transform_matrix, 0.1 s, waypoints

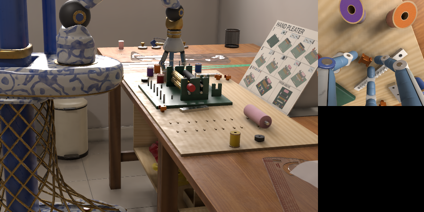R 427 262 832, 0 0 -100, 79 62 0, 33, tips 0 -40 147, 15 8 147, -15 9 146. Base. Camera 325 -1908 1338, 2 96 -29, 100 -2 2
matrix: -0.619 0.786 -0.002 0.427 0.786 0.619 0.002 0.262 0.003 -0.001 -1.000 0.832; gripper: 0.033; thumb: 0.000 -0.040 0.147; index: 0.015 0.008 0.147; middle: -0.015 0.009 0.146
base: 0.000 0.000 0.000

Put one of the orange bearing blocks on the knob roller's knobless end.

matrix: -0.619 0.786 -0.002 0.428 0.786 0.619 0.002 0.262 0.003 0.000 -1.000 0.833; gripper: 0.024; thumb: 0.000 -0.035 0.148; index: 0.011 0.006 0.147; middle: -0.011 0.006 0.146
